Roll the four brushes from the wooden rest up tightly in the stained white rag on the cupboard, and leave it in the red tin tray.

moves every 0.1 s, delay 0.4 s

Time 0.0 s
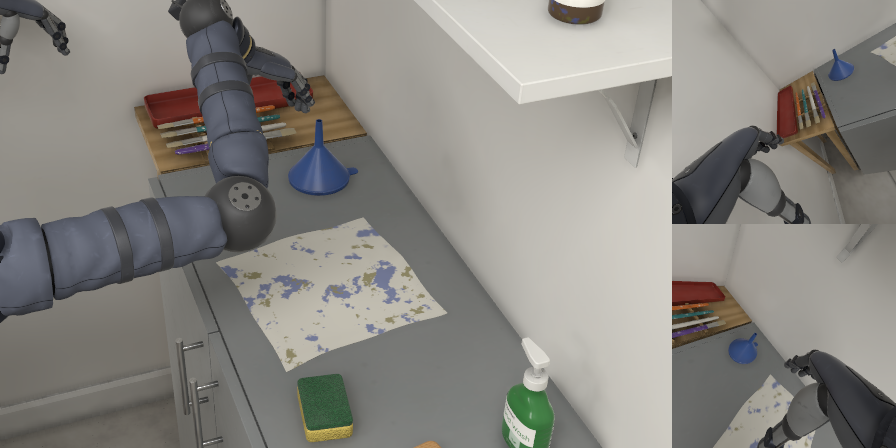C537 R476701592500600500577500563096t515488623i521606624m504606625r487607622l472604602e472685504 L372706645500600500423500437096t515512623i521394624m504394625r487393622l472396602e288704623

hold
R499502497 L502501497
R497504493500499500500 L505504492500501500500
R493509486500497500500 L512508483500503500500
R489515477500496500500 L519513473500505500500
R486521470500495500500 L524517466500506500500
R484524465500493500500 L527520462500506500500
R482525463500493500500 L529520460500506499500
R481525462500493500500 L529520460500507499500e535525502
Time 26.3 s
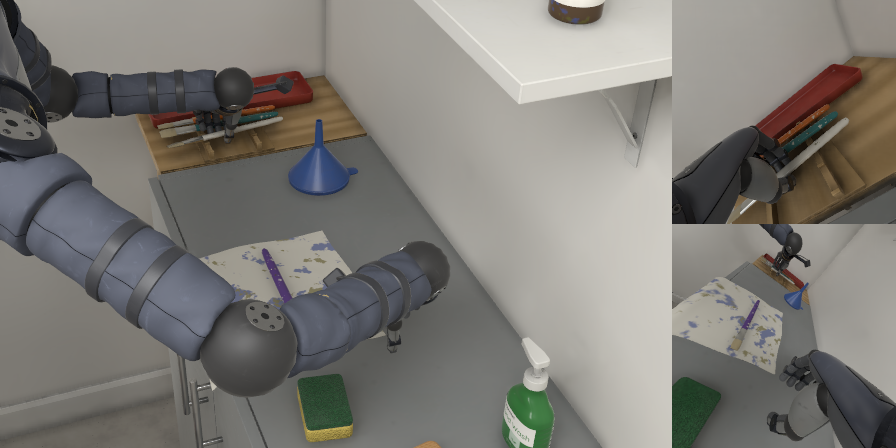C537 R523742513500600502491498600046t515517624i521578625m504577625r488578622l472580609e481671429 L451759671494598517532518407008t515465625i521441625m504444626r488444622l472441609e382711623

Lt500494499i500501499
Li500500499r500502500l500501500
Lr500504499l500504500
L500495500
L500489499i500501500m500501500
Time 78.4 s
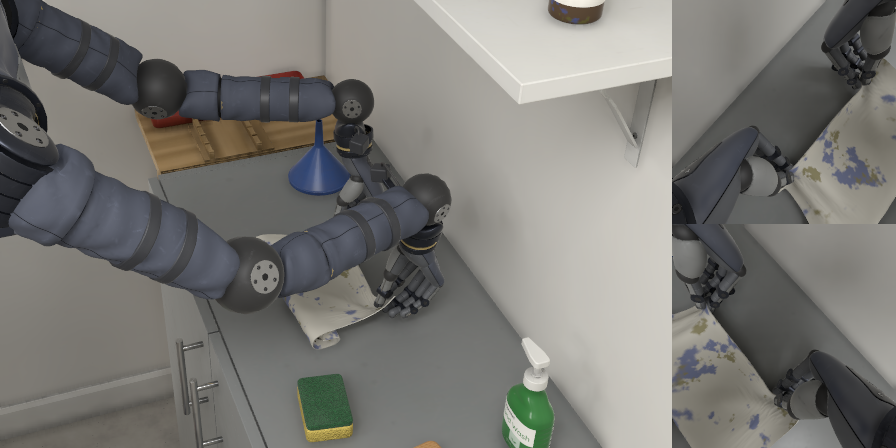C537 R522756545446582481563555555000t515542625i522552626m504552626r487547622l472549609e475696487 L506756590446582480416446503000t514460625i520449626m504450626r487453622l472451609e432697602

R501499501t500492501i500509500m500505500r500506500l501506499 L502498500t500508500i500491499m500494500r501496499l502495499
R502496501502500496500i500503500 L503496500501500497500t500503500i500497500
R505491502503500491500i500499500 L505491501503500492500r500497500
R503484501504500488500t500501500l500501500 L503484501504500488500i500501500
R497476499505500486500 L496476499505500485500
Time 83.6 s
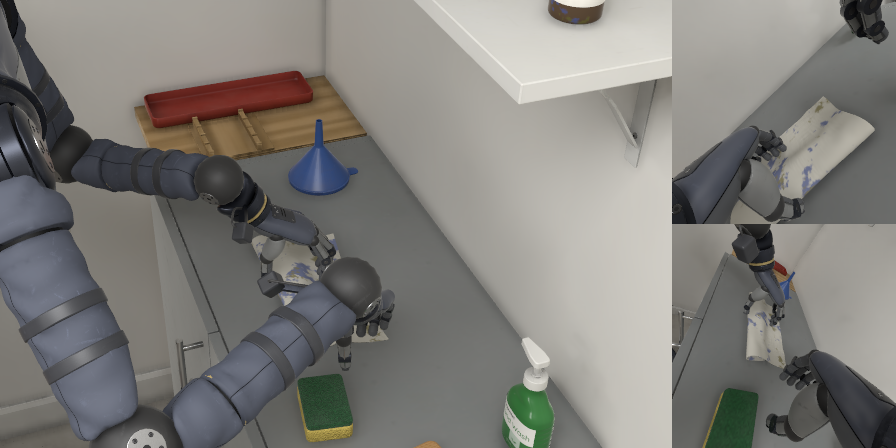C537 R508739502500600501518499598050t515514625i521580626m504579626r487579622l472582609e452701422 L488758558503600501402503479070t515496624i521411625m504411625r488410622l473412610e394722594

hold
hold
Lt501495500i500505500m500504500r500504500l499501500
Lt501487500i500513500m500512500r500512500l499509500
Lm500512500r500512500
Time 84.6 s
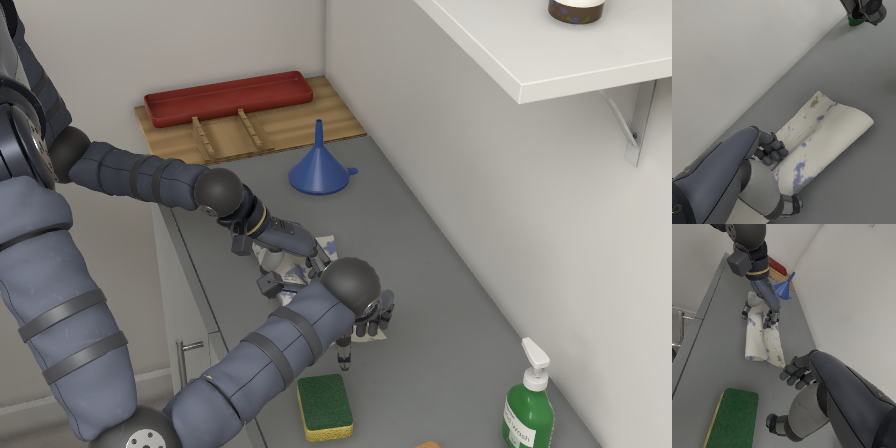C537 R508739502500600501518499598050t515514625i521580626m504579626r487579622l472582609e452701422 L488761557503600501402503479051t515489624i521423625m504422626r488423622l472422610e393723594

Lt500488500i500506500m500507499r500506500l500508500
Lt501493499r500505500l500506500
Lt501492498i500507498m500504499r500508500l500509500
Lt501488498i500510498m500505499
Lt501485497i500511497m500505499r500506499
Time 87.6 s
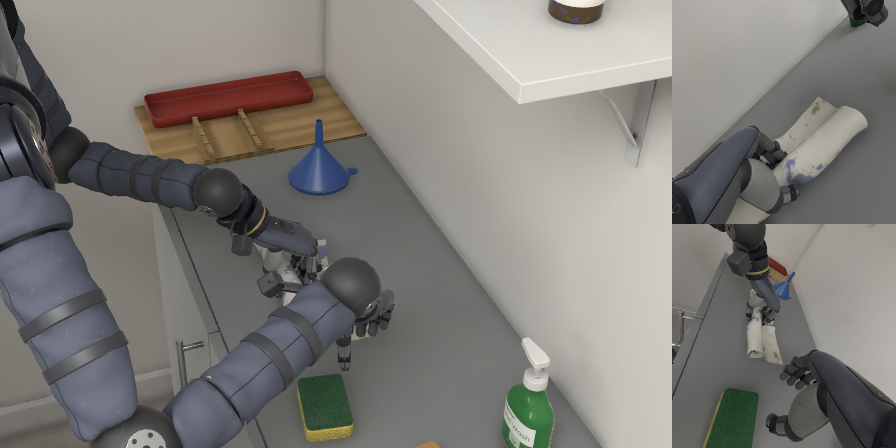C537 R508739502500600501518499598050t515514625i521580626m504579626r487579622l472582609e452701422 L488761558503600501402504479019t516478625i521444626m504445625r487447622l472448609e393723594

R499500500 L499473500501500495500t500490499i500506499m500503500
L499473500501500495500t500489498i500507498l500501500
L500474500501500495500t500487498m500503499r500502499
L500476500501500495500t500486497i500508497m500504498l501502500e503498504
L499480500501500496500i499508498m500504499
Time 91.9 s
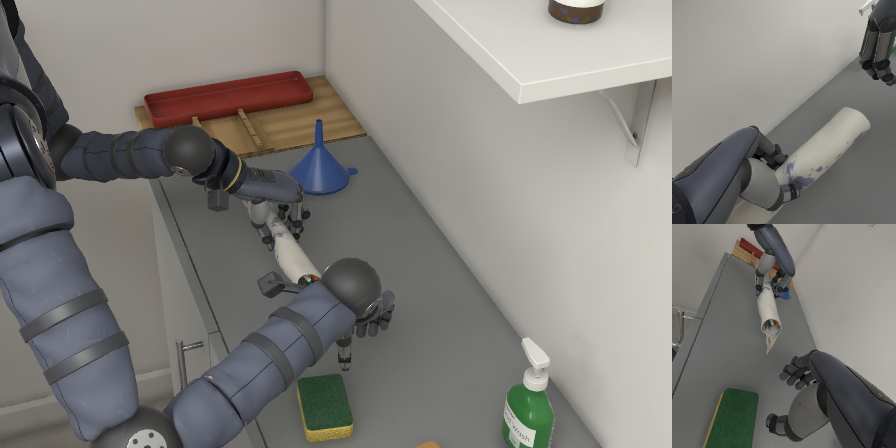C537 R508739502500600501518499598050t515514625i521580626m504579626r487579622l472582609e452701422 L483736562518598506406519471017t515479626i521446627m503447626r488449622l472451609e389723596

L475499540501484500500e475497513
L475499540501484500500e475497511
L476499541501484499500e476496511
L478500541501484499500e478495511
L482500542501485500500
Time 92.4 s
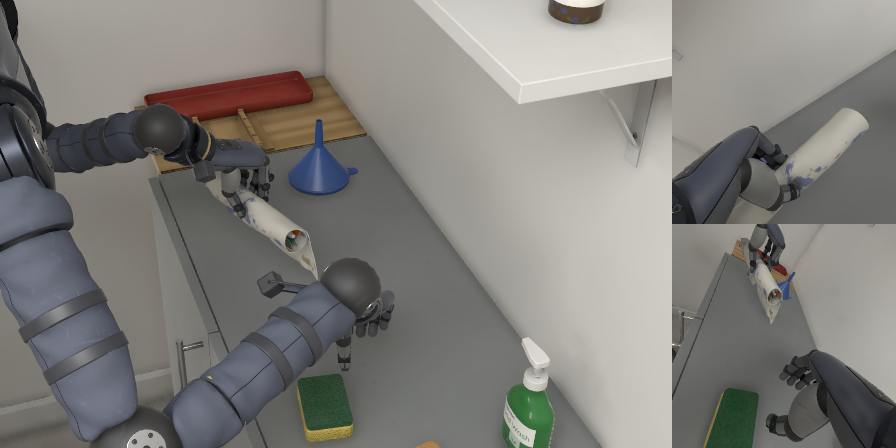C537 R508739502500600501518499598050t515514625i521580626m504579626r487579622l472582609e452701422 L469732580517598511418520446017t515479626i521446627m503447626r488449622l472451609e376722601

L485501543501485500500
L488503544501484500500
L491504544500484500500
L495504543500485500500e498496508
L498504543501485500500e503497509
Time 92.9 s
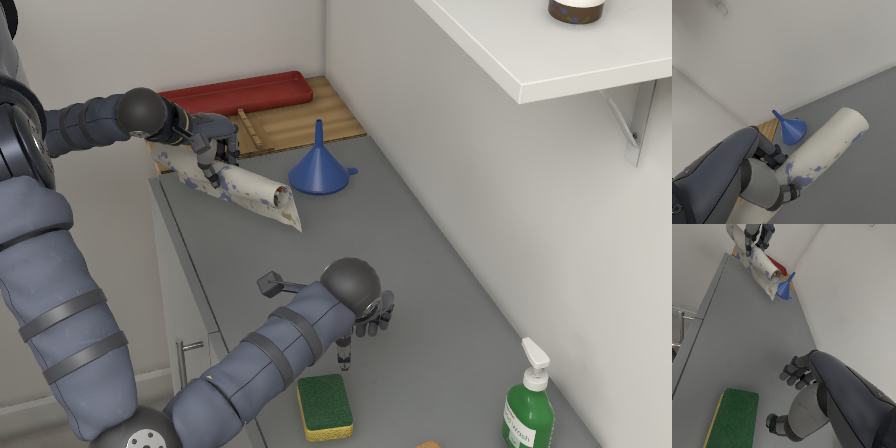C537 R508739502500600501518499598050t515514625i521580626m504579626r487579622l472582609e452701422 L457732603514598517438522425017t515479626i521446627m503447626r488449622l472451609e364720607

L502505543501485500500e508498507
L504506543500485500500
L506507543500486500500
L506507542501487500500
R500500500 L506506542501486500500
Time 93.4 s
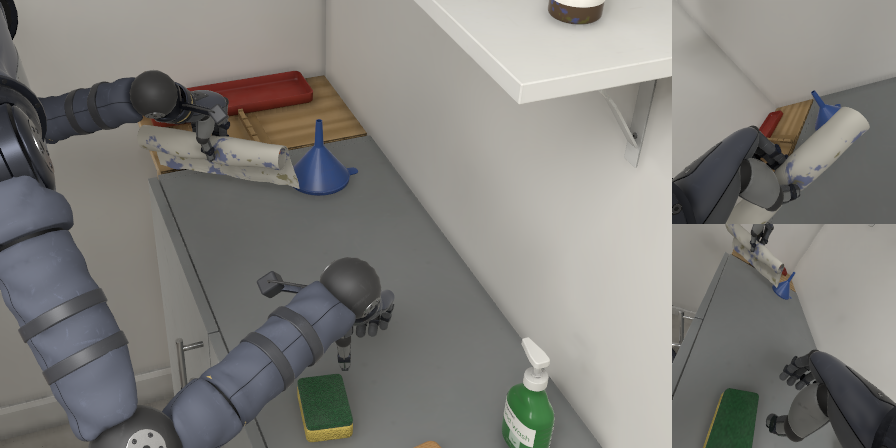C537 R508739502500600501518499598050t515514625i521580626m504579626r487579622l472582609e452701422 L452735626509597520462522410017t515479626i521446627m503447626r488449622l472451609e363718611

L506506542500486500500e519497507
L506506542500487500500e520496509
L506506542501487500500e521495508
L505506540501487500500e522495506
L505506537500488500500e522494506
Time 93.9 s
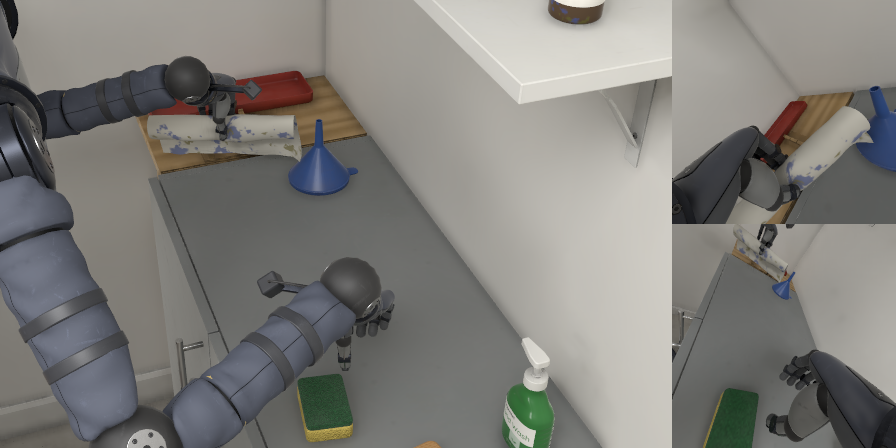C537 R508739502500600501518499598050t515514625i521580626m504579626r487579622l472582609e452701422 L455739650503598522487522403017t515479626i521446627m503447626r488449622l472451609e372717613

L504504528500491500500e517495505
L503502517500494499500
L501500508
L500499502501499500500
hold
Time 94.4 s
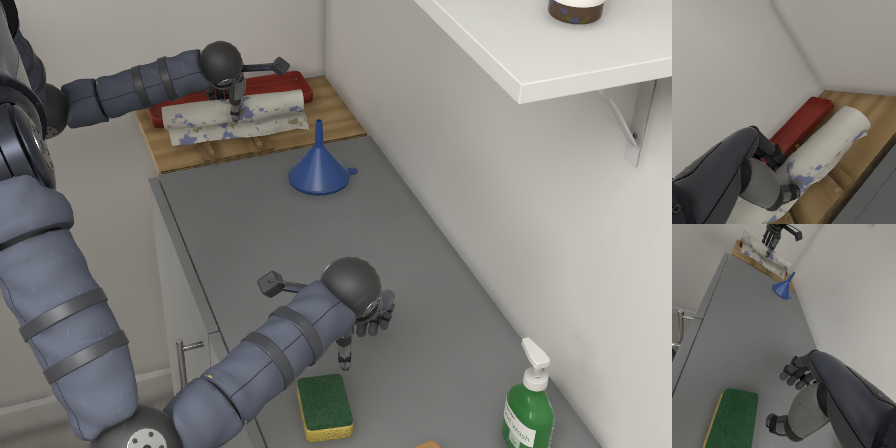C537 R508739502500600501518499598050t515514625i521580626m504579626r487579622l472582609e452701422 L457742671497598522510522403017t515479626i521446627m503447626r488449622l472451609e383715617

L500500499
hold
hold
hold
hold
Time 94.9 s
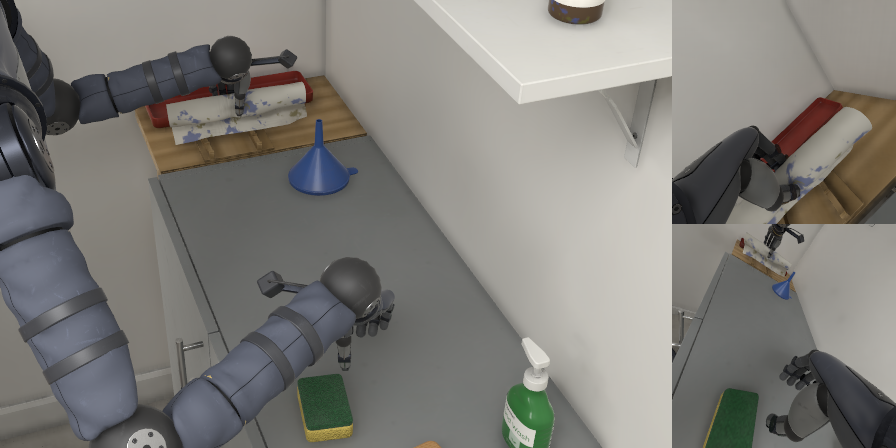C537 R508739502500600501518499598050t515514625i521580626m504579626r487579622l472582609e452701422 L457743675497597522514523404017t515479626i521446627m503447626r488449622l472451609e385714618

hold
hold
hold
hold
hold
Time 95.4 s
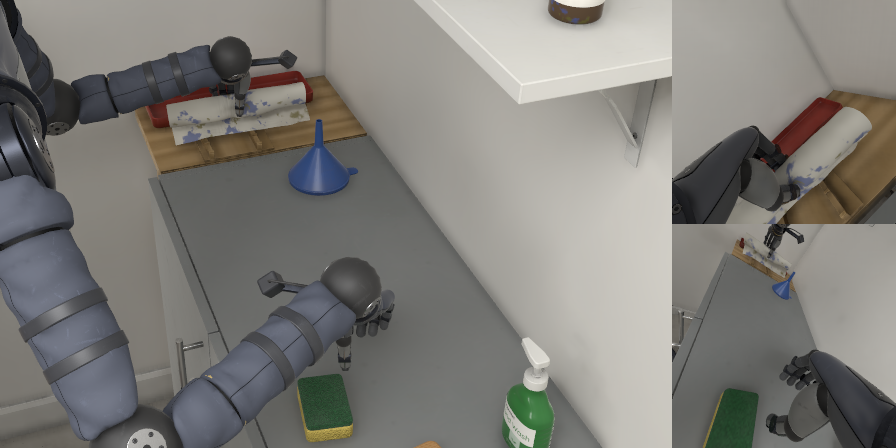C537 R508739502500600501518499598050t515514625i521580626m504579626r487579622l472582609e452701422 L457743674497597522514523404017t515479626i521446627m503447626r488449622l472451609e385714617

hold
hold
hold
L499502506499499500500
L499506513499498500500
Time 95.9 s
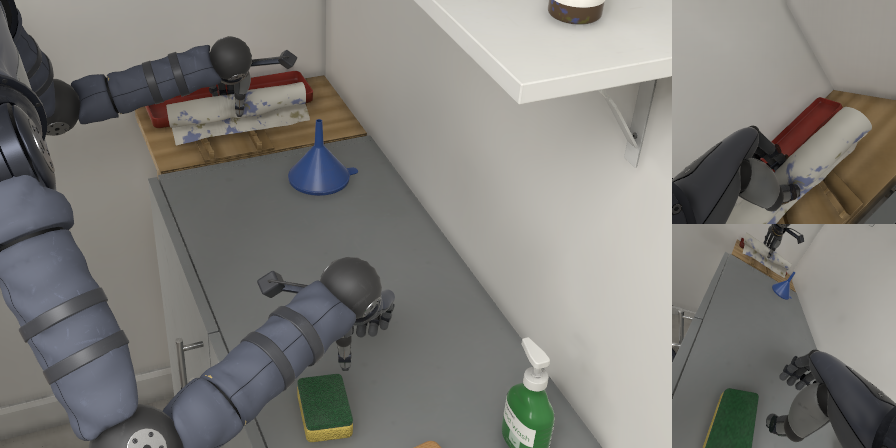C537 R508739502500600501518499598050t515514625i521580626m504579626r487579622l472582609e452701422 L457743674497597522514523404017t515479626i521446627m503447626r488449622l472451609e385714617

L499509522499498500500
L498511527498497500500
L497512529498496499500
L496510529499496499500
L495507528501498500500
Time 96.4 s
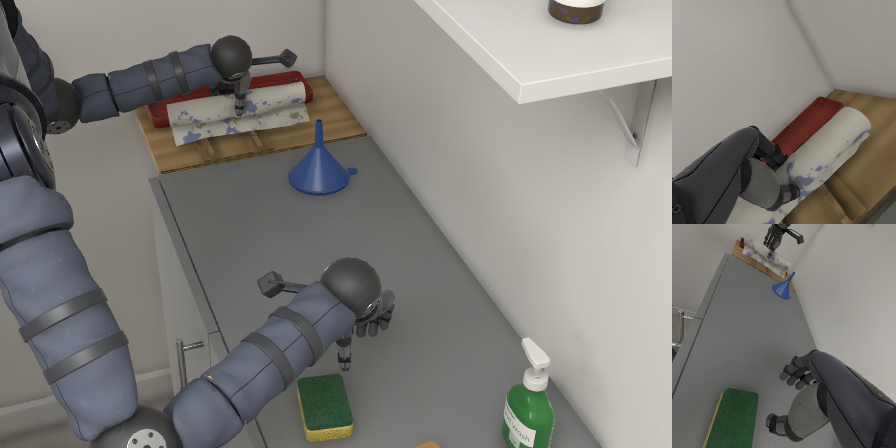C537 R508739502500600501518499598050t515514625i521580626m504579626r487579622l472582609e452701422 L457745678497598521515521404017t515479626i521446627m503447626r488449622l472451609e386713619

L493504527
L492502526503500500500
L492501526503500500500
L492501526503500501500
L492502525503500501500
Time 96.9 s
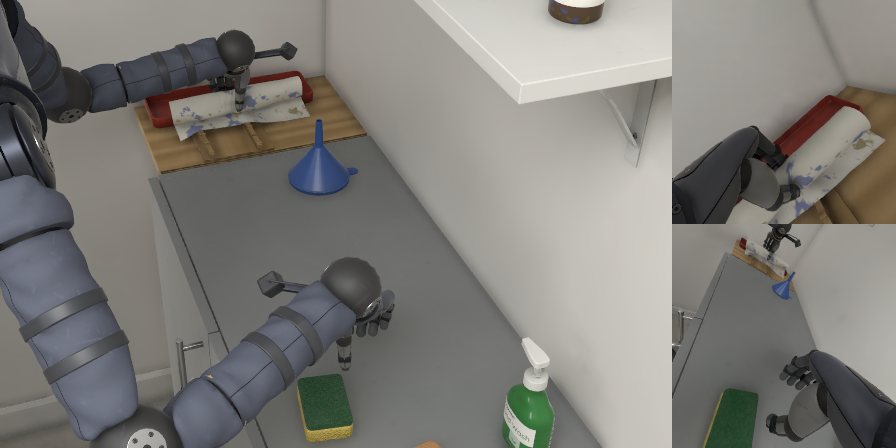C537 R508739502500600501518499598050t515514625i521580626m504579626r487579622l472582609e452701422 L455750694496598519520520404017t515479626i521446627m503447626r488449622l472451609e389710623

L493505520503500500500e499494509
L495508515503500500500
L497510508
L499510502502500500500
L500510499502500500500
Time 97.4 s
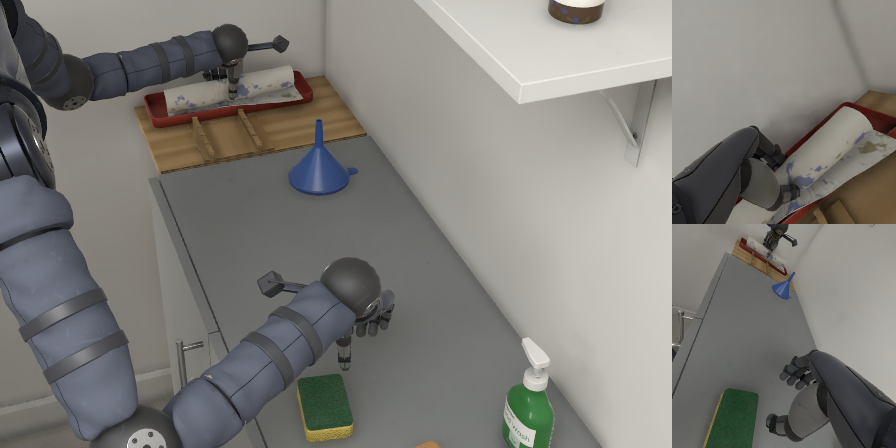C537 R508739502500600501518499598050t515514625i521580626m504579626r487579622l472582609e452701422 L450752708495597524520525405017t515479626i521446627m503447626r488449622l472451609e389706627

L500509498502500500500
hold
hold
L499501500
hold
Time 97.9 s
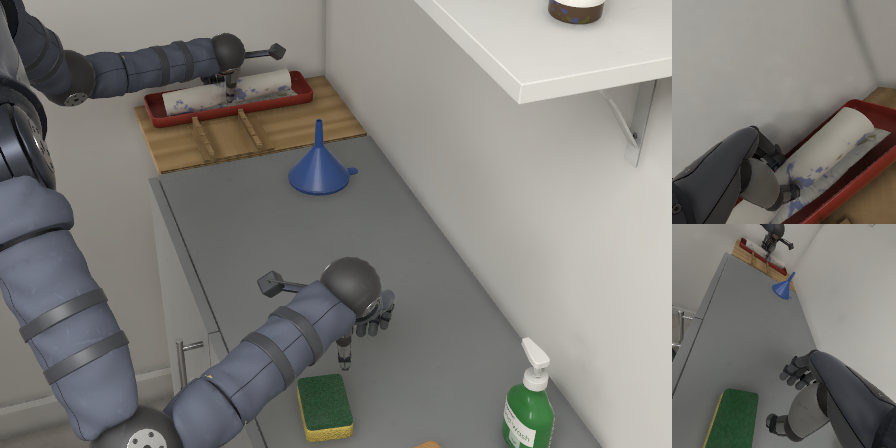C537 R508739502500600501518499598050t515514625i521580626m504579626r487579622l472582609e452701422 L449757711495596528520529406017t515479626i521446627m503447626r488449622l472451609e390706627

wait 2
L500501499r499500500
L501501498499500500500t500493499i500499500m500497500r499494501l499494501
L501501497498500500500t500499499i500488501m500484502r500486501l498484501
L501501497498500500500t500504499i500482500m501481500r500482500l500472500
L501500498i500482498m501485499r501481500l501479499
L501499498499500500500m501490498r500488499
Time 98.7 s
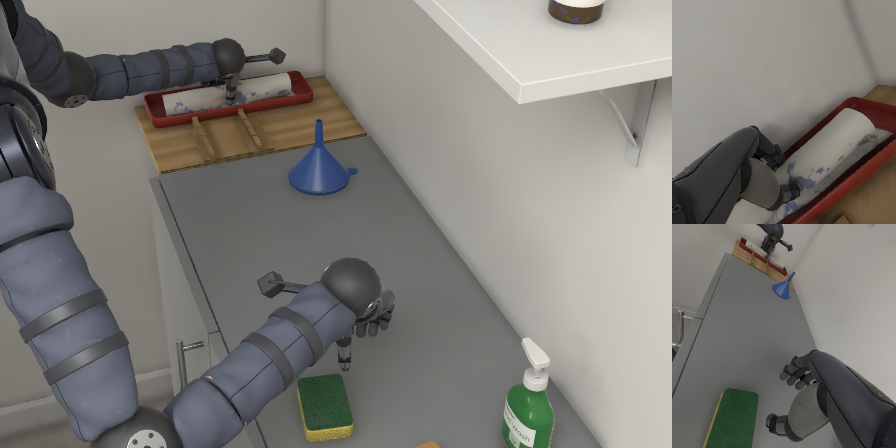C537 R508739502500600501518499598050t515514625i521580626m504579626r487579622l472582609e452701422 L449758710494596528520529406017t515478626i521446627m503447626r487448622l472451609e390707627

L501499497498500499500m500495499l501495499
L501500497498500499500
L501501497498500500500
L501500497
L501499498499500500500
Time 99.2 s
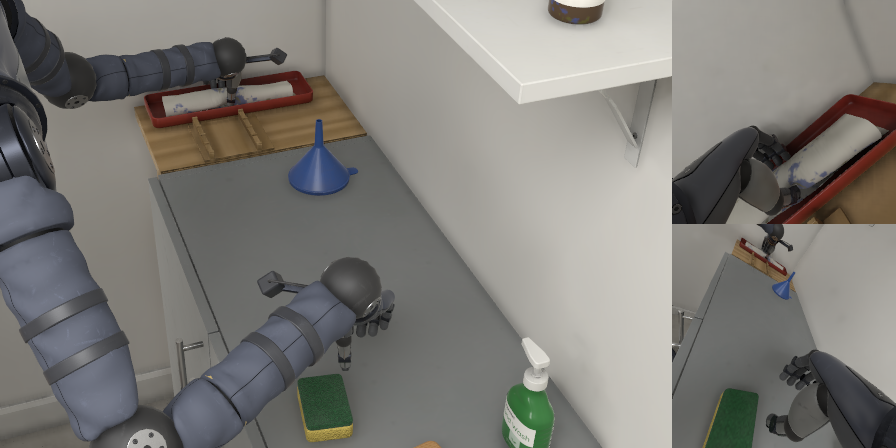C537 R508739502500600501518499598050t515514625i521580626m504579626r487579622l472582609e452701422 L449758709495597525520526406041t515482625i521426625m504426625r487425622l472424609e390707627

L501499497498500500500
L501495497497500499500
L501491497497500499500
L500487498497500499500
L501485497497500500500
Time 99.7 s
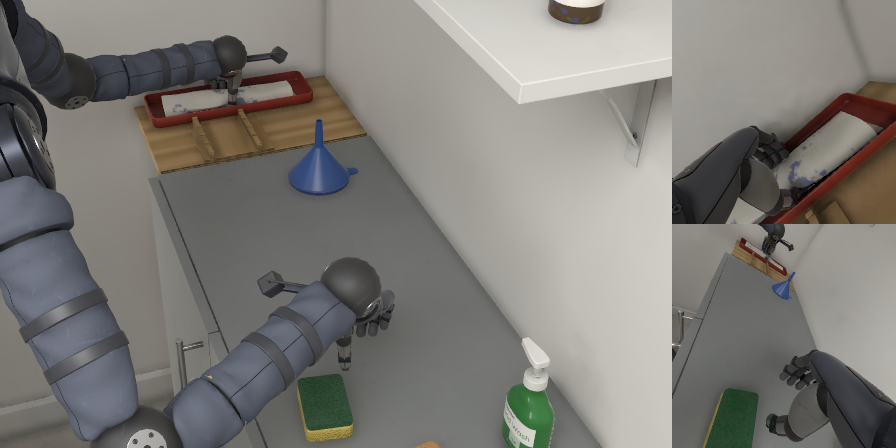C537 R508739502500600501518499598050t515514625i521580626m504579626r487579622l472582609e452701422 L450758707495597522520523405043t515482625i521424625m504425625r487425622l473422609e391707626

L501482495497500500500
L502479492
L502479483
L502480473
L502483463
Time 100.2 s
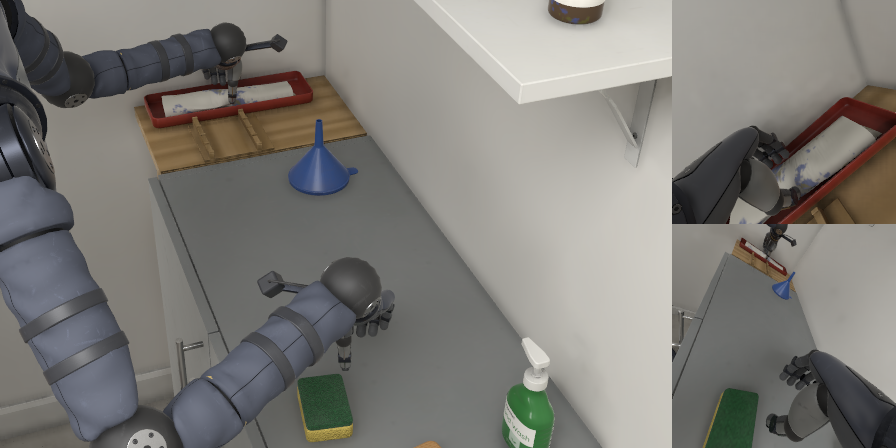C537 R508739502500600501518499598050t515514625i521580626m504579626r487579622l472582609e452701422 L450752705496598517520517404042t515482625i521424625m504425625r487425622l473422609e389706627

L502486457e491510490
L502488456501500500500e492509489
L502487456
L502488456501500501500
L502489460
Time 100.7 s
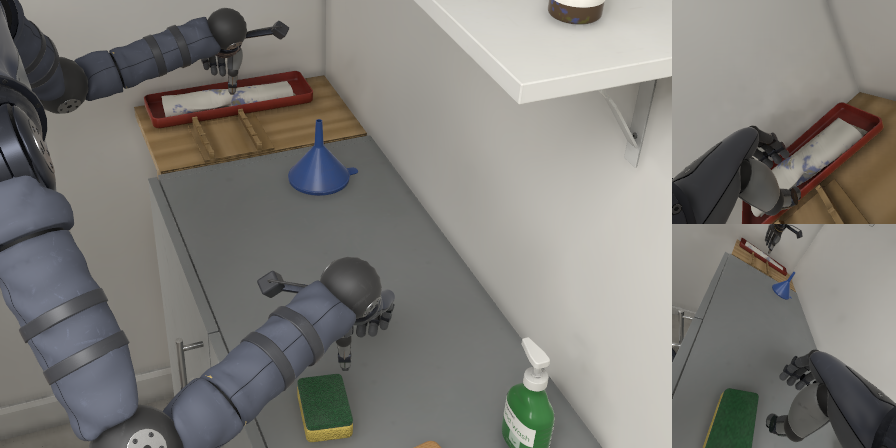C537 R508739502500600501518499598050t515514625i521580626m504579626r487579622l472582609e452701422 L452742691497599516521517404042t515482625i521424625m504425625r487425622l473422609e385710624

L502491469
L501494480500500500500
L500498491
hold
hold
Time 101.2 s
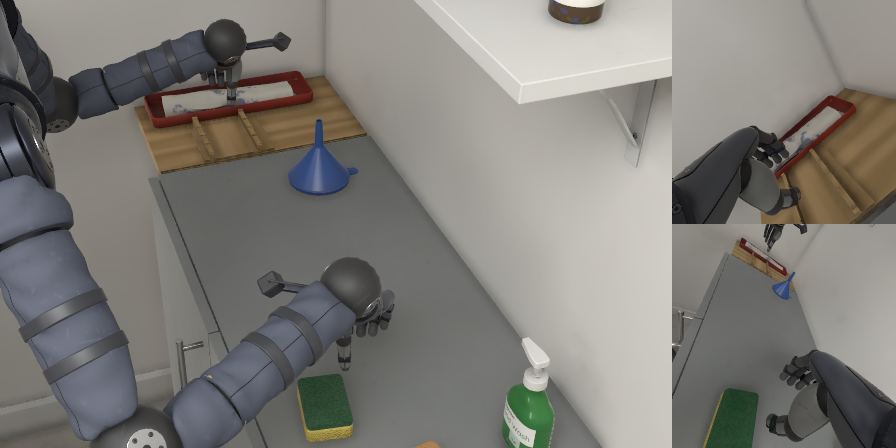C537 R508739502500600501518499598050t515514625i521580626m504579626r487579622l472582609e452701422 L454735669496598518520519404042t515482625i521424625m504425625r487425622l473422609e385715617

hold
hold
hold
L500500500
hold
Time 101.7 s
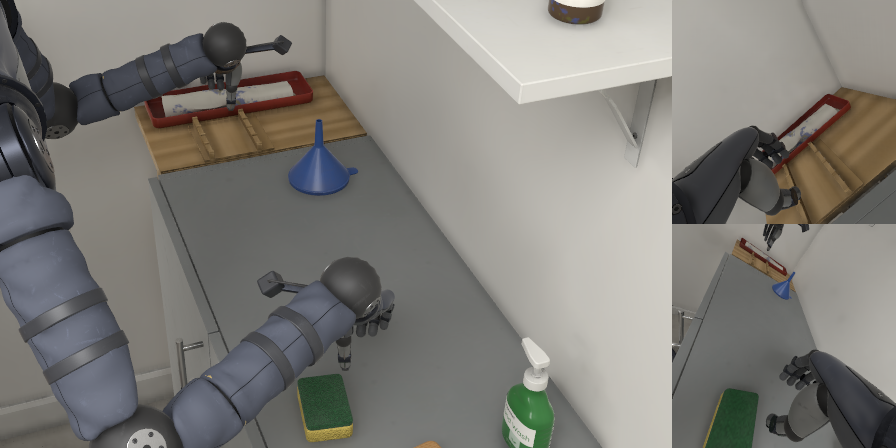C537 R508739502500600501518499598050t515514625i521580626m504579626r487579622l472582609e452701422 L454734665496598518520519404042t515482625i521424625m504425625r487425622l473422609e385715616

hold
hold
hold
hold
hold
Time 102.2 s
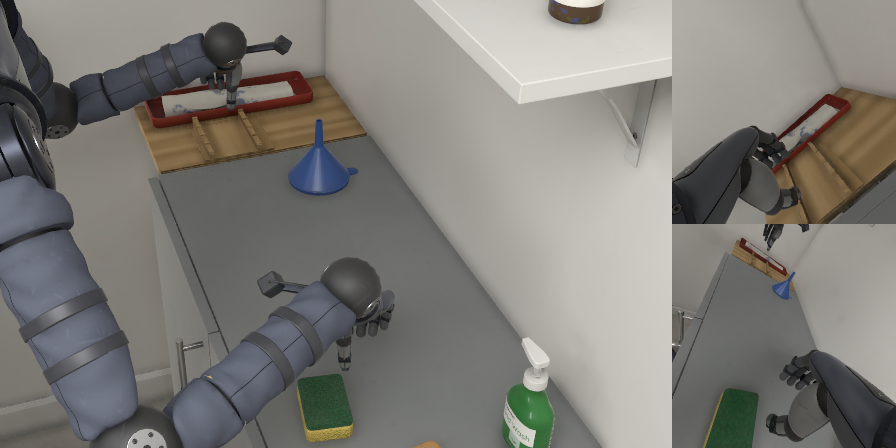C537 R508739502500600501518499598050t515514625i521580626m504579626r487579622l472582609e452701422 L454734665496598518520519404042t515482625i521424625m504425625r487425622l473422609e385715616

hold
hold
hold
hold
hold
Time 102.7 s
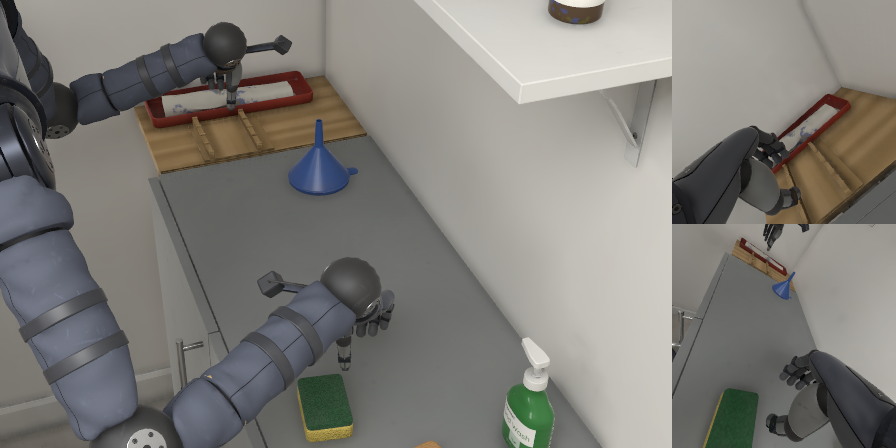C537 R508739502500600501518499598050t515514625i521580626m504579626r487579622l472582609e452701422 L454734665496598518520519404042t515482625i521424625m504425625r487425622l473422609e385715616

done
